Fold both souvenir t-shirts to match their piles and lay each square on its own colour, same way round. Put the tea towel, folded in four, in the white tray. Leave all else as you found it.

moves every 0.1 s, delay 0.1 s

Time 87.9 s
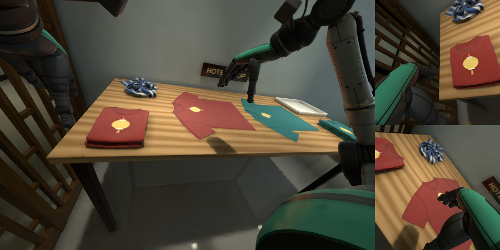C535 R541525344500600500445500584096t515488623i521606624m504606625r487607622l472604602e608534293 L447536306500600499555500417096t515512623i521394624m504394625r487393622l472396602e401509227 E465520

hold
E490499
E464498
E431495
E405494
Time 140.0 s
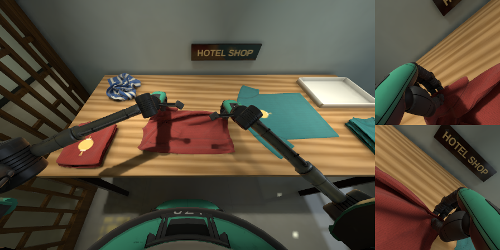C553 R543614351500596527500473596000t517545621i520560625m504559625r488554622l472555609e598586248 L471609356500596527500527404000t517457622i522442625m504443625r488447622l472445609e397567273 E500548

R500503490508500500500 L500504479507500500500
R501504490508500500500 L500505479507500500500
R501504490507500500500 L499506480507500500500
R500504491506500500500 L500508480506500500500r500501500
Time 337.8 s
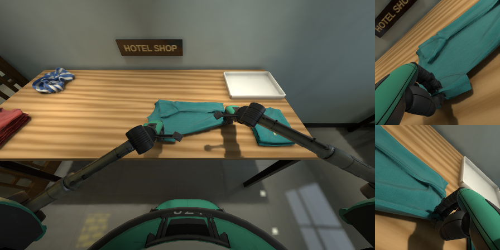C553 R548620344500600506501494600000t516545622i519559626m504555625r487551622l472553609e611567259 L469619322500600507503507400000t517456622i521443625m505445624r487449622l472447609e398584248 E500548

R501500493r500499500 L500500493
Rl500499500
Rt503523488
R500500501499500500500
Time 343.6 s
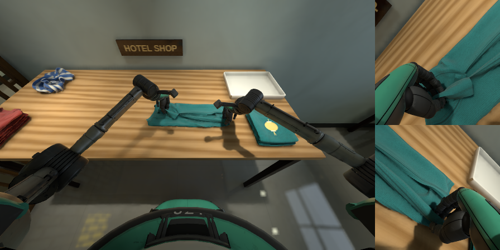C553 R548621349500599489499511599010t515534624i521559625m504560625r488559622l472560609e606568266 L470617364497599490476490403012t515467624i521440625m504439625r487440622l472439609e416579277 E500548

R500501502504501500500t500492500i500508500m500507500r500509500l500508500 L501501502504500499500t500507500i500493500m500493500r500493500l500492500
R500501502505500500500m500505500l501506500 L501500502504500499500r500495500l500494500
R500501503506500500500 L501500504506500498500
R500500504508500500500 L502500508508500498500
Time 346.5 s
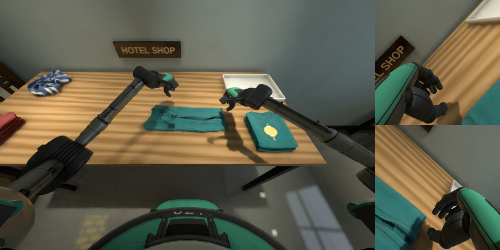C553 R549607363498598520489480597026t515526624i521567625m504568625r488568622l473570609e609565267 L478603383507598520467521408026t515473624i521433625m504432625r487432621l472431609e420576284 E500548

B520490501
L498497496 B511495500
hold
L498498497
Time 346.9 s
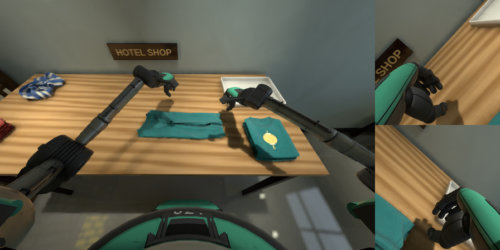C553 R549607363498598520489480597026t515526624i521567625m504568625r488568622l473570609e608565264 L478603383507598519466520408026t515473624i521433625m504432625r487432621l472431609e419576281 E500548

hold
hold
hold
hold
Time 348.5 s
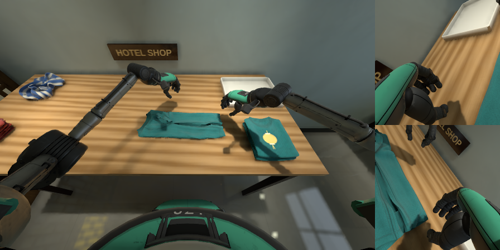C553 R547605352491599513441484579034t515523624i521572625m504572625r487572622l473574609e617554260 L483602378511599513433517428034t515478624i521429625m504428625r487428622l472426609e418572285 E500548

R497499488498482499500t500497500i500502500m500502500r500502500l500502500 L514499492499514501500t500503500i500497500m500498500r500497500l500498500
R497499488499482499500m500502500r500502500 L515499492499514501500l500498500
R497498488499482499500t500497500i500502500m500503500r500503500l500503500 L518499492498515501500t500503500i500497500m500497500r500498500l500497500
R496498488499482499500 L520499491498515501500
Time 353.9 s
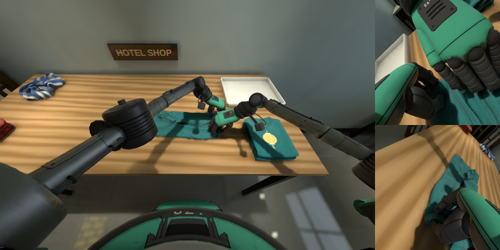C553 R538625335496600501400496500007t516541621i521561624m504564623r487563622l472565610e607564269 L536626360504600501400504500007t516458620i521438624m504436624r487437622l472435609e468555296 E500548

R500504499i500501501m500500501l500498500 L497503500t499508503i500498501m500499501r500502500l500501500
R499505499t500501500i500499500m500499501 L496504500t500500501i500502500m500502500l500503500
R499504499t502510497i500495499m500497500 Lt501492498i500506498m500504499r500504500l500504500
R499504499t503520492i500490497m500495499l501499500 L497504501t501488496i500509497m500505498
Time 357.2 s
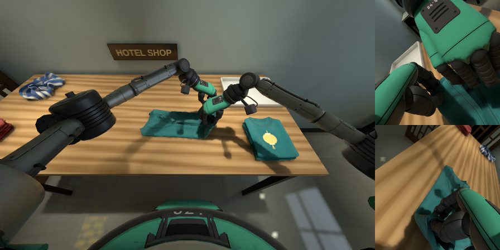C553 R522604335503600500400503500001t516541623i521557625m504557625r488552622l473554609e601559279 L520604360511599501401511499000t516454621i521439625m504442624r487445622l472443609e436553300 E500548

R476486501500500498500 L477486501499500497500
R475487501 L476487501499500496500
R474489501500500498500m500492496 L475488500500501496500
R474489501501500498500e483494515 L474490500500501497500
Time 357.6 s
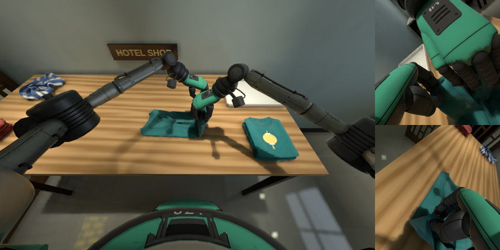C553 R512598335505600499400505500001t516541623i521557625m504557625r488552622l473554609e594559285 L511598361516599500401516499000t516454621i521439625m504442624r487445622l472443609e426553298 E500548

R473491500501500498500t503527487 L473491501500500497500m501506498
R474493500500500498500 L474492501500500497500
R478495499 L479495500499500497500e484499495
R484497500500500499500i499483493r500499500l500499500 L485497500499500498500
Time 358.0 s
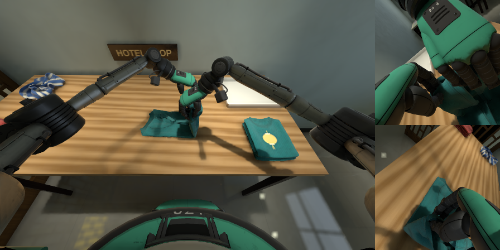C553 R501595336509600499400509500001t516541623i520557625m504557625r488552622l473554609e586557291 L500594361520598501402520500000t516454621i521439625m504442624r487445622l472443609e418554295 E500548

R493498501 L492498500
R498499500 Li499517494
hold
Lt502480490
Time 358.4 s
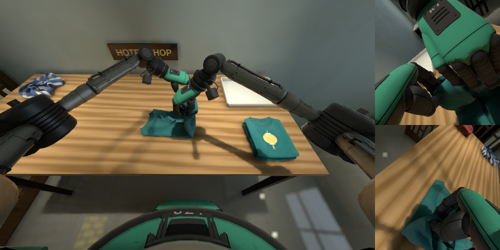C553 R498594336509600499400509500001t515541623i519557625m504556625r488551622l473553609e585557292 L497593361522598500402522500000t516454621i521440625m504442624r487445622l472443609e417553295 E500548

Lm500506497
Ll500501500
Lm500507497r500501500
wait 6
R494499500500500499500 L494500500500500499500
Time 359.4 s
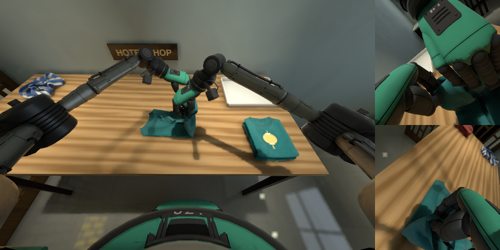C553 R498594336509600499400509500001t515541623i519557625m504556625r488551622l473553609e585557292 L497593361522598500402522500000t516454621i520439625m504443624r487446622l472444609e417553295 E500548

R488500500500501499500 L487501500500501497500
R480501500501501498500 L480502501500501496500
R474503501501502497500 L475503502500502495500
R472504501500502497500 L473505502500502494500
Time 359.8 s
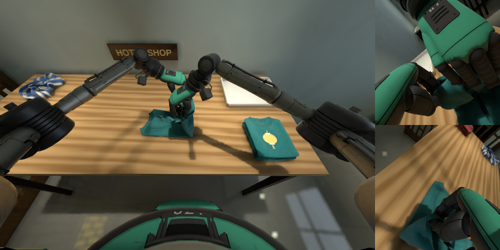C553 R492595336511599500401511501001t515541623i519557625m504556625r488551622l473553609e578557295 L491594361526597500403526501000t516454621i520439625m504443624r487446622l472444609e413555293 E500548

R472506501500502498500 L472507502500501494500
R473507501501501498500 L474508501500501495500
R474508501501501497500 L475509501500502495500
R475510501500501497500 L476511501500501495500
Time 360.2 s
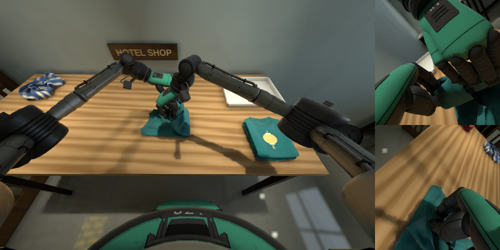C553 R480597336515599500401515503001t515541623i519557625m504556625r488551622l473553609e567556298 L480597362534594499406534503000t516454621i520439625m504443624r487446622l472444609e410558289 E500548

R476513501500501497500 L477513502500501495500e497503496
R477516501501501497500 L478515502499501495500
R478518501501501497500 L480516502499501495500
R480519501500501497500 L482519501500501496500
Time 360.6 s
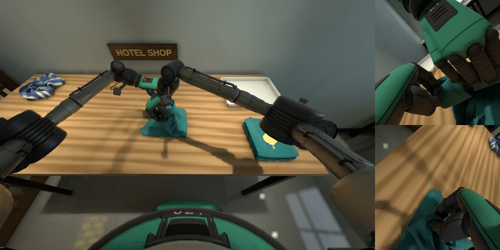C553 R470604337520598499402520505001t515541623i519557625m504556625r488551622l473553609e556557299 L471603363541591498409541504000t516454621i520439625m504443624r487446622l472444609e410560288 E500548

R482520501500501497500 L483520501500501496500
R484522501500501498500e479501498 L484521501500501496500
R486522501500501498500e481501498 L487522501500501496500
R490519501e486501498 L491518501500501497500
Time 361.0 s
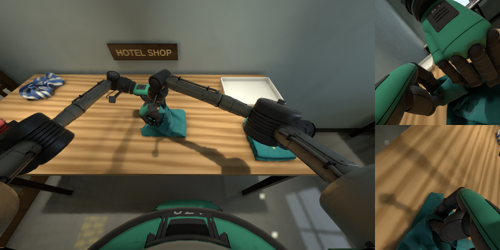C553 R463613338525597498403525506001t515541623i519557625m504556625r488551622l473553609e546558298 L464611363547588497412547506000t516454621i520439625m504443624r487446622l472444609e415562290 E500548

R494514500501501499500e491500499 L494514501499501498500
R497506500 L497506501
L499502499500500500500
hold
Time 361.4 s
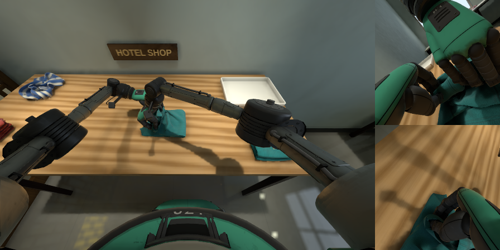C553 R461618338526597498404526507001t515541623i519557625m504556625r488551622l473553609e543558297 L461616363550587496414550506000t516453621i520439625m504443624r487446622l472444609e419562292 E500548

hold
R500500500
hold
R501500500500500501500t503525488i501483493 L501500500500500501500t502482491i500517494
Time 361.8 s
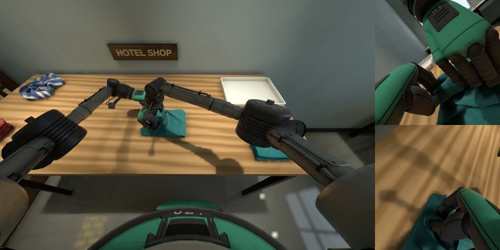C553 R461618338526597499404526507001t515541623i519557625m504556625r488551622l473553609e543558298 L461616363550587497413550506000t516453621i520439625m504443624r487446622l472444609e419562292 E500548

R500500500500500503500t502516494i501489496m500495498r500503500l500503500 L500500500500500504500t501491496i500513496m501503499r500498500l500499500
R500500500500500506500t500500499i501499499m500502500r500508500l500505500 L500501500501500507500t499507502i500503499m500498500r500493500l500494500
R500500500500500507500t499491501i500504500m500505501r500507499l500510500 L500501500501500508500t499514503i500499500m500495501r500492500l500493500
R500500500500500506500t499492501r500507500 L501501499501500508500t499515503i500498500m500494501r500493500l500493500
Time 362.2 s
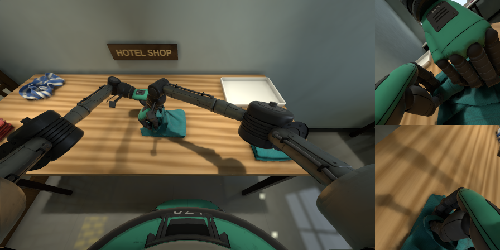C553 R460618338519598499402519507005t515538623i521558625m504559625r488557621l473558609e547560297 L461617363542591497410542506004t515460623i521440625m504441624r487440622l472439609e416562291 E500548

R500500501501500506500t499487501i501509500m500508500r500509500l500509500 L501500500501500508500t499515502i500493500m500493501r500494500l500493500
R499501500501500507500t500494501i500504500m500503500r500506501l500505500 L500501500500500508500t500506501i500497500m500497500r500497500l500496500
R500501500500500507500t500492500i500507500m500507500r500509500l500508500 L499500500500500508500t500507500i500493500m500494500r500493500l500493500
R499500500500500506500 L499500499501500508500t500504500
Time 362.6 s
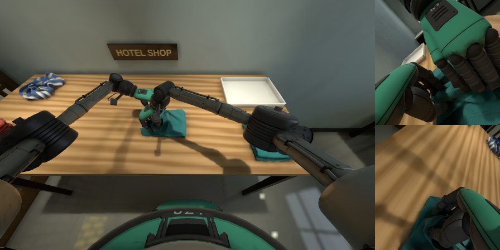C553 R460618338509600499401509507023t515527625i521566625m504565625r488566622l473568610e550562296 L461617363531595498405531507023t515473625i521435625m504435625r487434622l472432609e414561290 E500548

R497500500500500506500t500497500r500504500 L497501499501500508500t500503500i500496500
R494501501500500507500 L494501499500500510500
R490501501501500510500 L490500500501500513500
R487501501501500512500 L486501500501500514500e490489500
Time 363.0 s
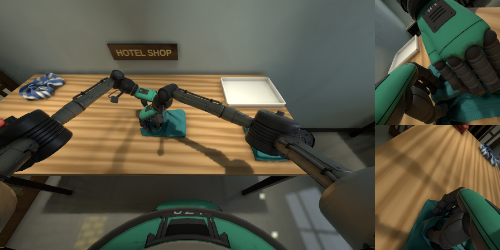C553 R457619339498600500400498507030t514524624i521569625m504569625r488570622l473572610e552566295 L458618363516599499402516507030t515476625i521431625m504431625r487430622l472428609e411559289 E500548

R484501501501500511500 L483501499501500513500e490489500
R481501501501500510500 L482501499501500511500
R480500501500500508500 L481501499501500508500
R481501501500500506500e486500498 L481501500500500506500
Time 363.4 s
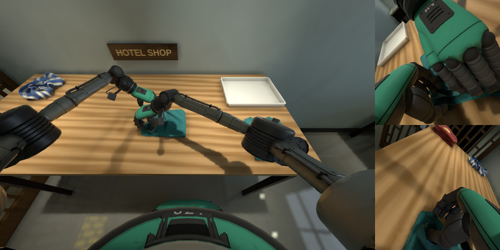C553 R449619339484599501401484507030t514524625i521569625m504569625r488570622l473572610e548569292 L449619363500600500400500507030t515476625i521431625m504431625r487430622l472428609e407555289 E500548

R481499501500500505500e487494502 L481500500500500505500
R483496501501501503500e490490504 L482497500500499503500
R489491500501502501500e497488507 L485491501500498501500
R493483499500503500500e503485509 L488483502500497500500
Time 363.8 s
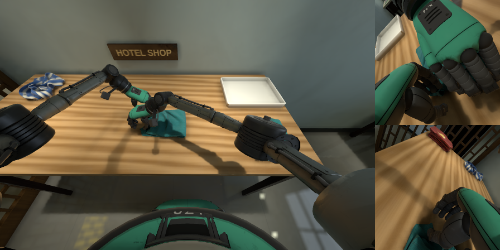C553 R442618340480598502402480508030t515524625i521569625m504569625r488570622l473572610e544565294 L442618363495600500400495505030t515476625i521431625m504431625r487430622l472428609e405554288 E500548

R497481498500504499500 L492480502500496499500
R498479498500504499500 L495479502500496498500
R499479498500504499500 L496479502500496497500
R499480499500504498500 L497481503500496497500
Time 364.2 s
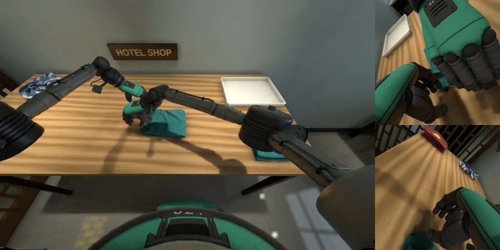C553 R441609339481598503403481513030t515524625i521569625m504569625r488570622l473572610e547560297 L439609364498600500400498500030t515476625i521431625m504431625r487430622l472428609e401551287 E500548

R499485498500503498500 L498485502500497498500
R499489499500502499500 L499489501500498499500
hold
hold
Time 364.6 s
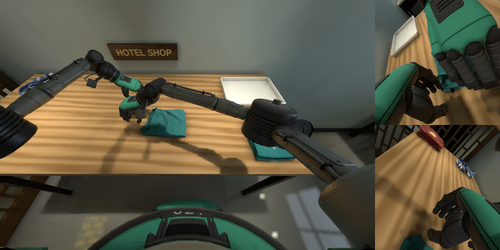C553 R440604339483598503403482517030t515524625i521569625m504569625r488570622l473572610e547558298 L438604365500600500400500496030t515476625i521431625m504431625r487430622l472428609e400550286 E500548

hold
B500501498
B498505492
B495513482
B493521470
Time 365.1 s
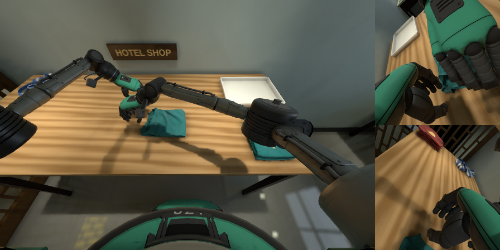C553 R440604339483598503403482517030t515524625i521569625m504569625r488570622l473572610e546558297 L438604365500600500400500496030t515476625i521431625m504431625r487430622l472428609e399550286 E500548

B491527460
B488533451
L500500500 B487539443
B486543437
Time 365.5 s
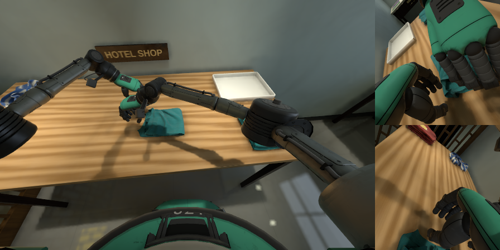C553 R440604339483598503403482517030t515524625i521569625m504569625r488570622l473572610e546558296 L438604365500600500400500496030t515476625i521431625m504431625r487430622l472428609e399550288 E500548

B485546433
B485547431
B485547432
R500500500 B486546434
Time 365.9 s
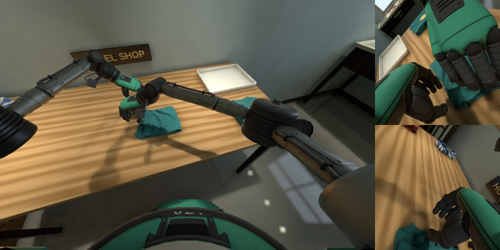C553 R440604339483598503403482517030t515524625i521569625m504569625r488570622l473572610e547558296 L439604365500600500400500496030t515476625i521431625m504431625r487430622l472428609e400550288 E500548

B486543438
B487538443
B489533451
B491527460
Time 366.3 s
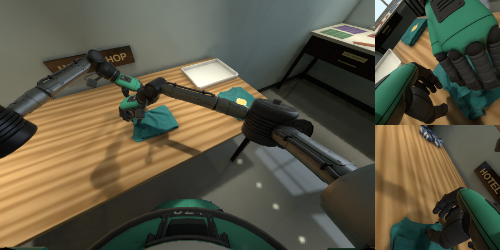C553 R440604339483598503403483516030t515524625i521569625m504569625r488570622l473572610e547558297 L439604365500600500400500496030t515476625i521431625m504431625r487430622l472428609e400550288 E500548

B493520471
B495512482
hold
hold
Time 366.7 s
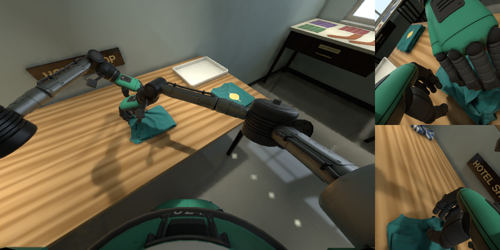C553 R441604339483598503403483517030t515524625i521569625m504569625r488570622l473572610e548558298 L439604365500600500400500496030t515476625i521431625m504431625r487430622l472428609e401550286 E500548

hold
hold
hold
hold
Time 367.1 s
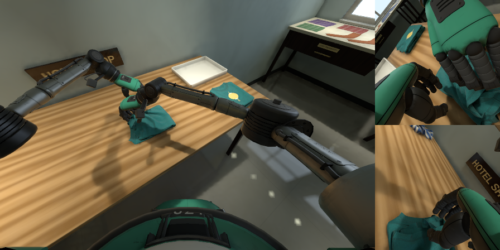C553 R440604339483598503403482517030t515524625i521569625m504569625r488570622l473572610e547558298 L438604365500600500400500496030t515476625i521431625m504431625r487430622l472428609e400550286 E500548

hold
hold
R505499500500504500500 L500499501
R509498501500508499500t500499500i500501500m500501500r500501500l500501500 L500498501500499500500t500501500i500499500m500499500r500499500l500499500
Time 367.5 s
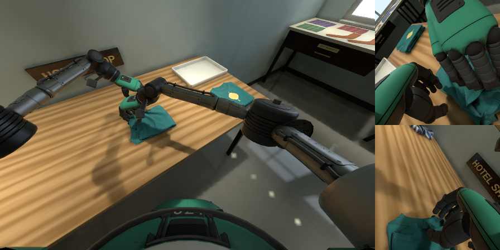C553 R440604339483598503403482517030t515524625i521569625m504569625r488570622l473572610e548558298 L438604365500600500400500496030t515476625i521431625m504431625r487430622l472428609e400550286 E500548

R514497501499512499500 L501496502
R517497501499515499500t500498500i500502500m500502500r500502500l500502500 L501496503500499500500t500502500i500499500m500498500l500498500
R519497501499517499500 L501497504499499500500i500499500
R518497501499518498500i500502500l500502500 L502497504499498500500i500499500r500499500
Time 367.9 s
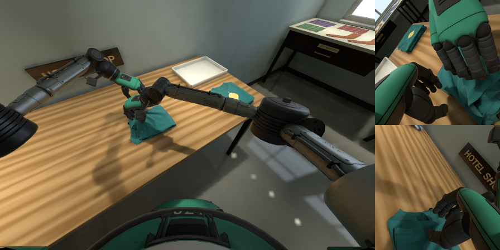C553 R447603339485599506408484535032t514523624i521571625m504571626r488571622l473573610e556557299 L439603366500600500400500495033t515477624i521430625m504429625r487429622l472427609e401549287 E500548

R518498502498518498500i500501500m500501500r500501500 L502497503i500499500m500499500
R517498502498518498500t501498500i500501500m500501500r500501500 L502497503500499500500t500502500i500498500m500499500r500498500l501499500
R516498502499517499500r500501500l500501500 L503498504500499500500m500499500
R516498502499517499500i500501500m500502500r500501500l500501500e509500499 L504498504499498500500m500498500r500498500l500498500
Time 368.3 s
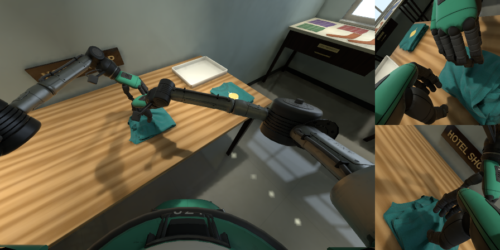C553 R454602340489599507420487559035t515522624i521572625m504572626r488573622l473574610e561558298 L440602368500600499400500493035t515478624i521428625m504428625r487427622l473426609e403549289 E500548

R516498502498518499500t500499500i500501500m500501500r500501500 L505499504m500499500
R515498503498518499500t500499500i500502500m500502500r500502500l500502500 L505499503t500501500i500499500m500498500l500498500
R514499503498517499500 L505499503500499500500m500499500
R513499503498517499500t500498500 L505499504t501502500i500498500m500499500r500499500
